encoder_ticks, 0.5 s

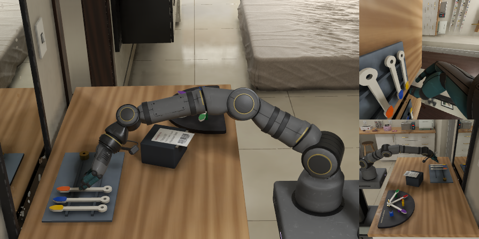R joints 21 55 39 52 17 43 -122, 716 75 919, 71 0 -71, 0 100 0, 10, tips 13 24 105, 13 55 105, 5 37 62. Torso joints 431. Base. Camera 402 1337 1852, 3 -86 -50, -100 -2 -3
2287,2676,2488,2641,2238,2536,664,10,13,24,105,13,55,105,5,37,62,431,0,0,2048

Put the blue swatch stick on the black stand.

2297,2679,2494,2660,2242,2519,651,10,13,23,105,13,56,105,5,37,62,431,0,0,2048
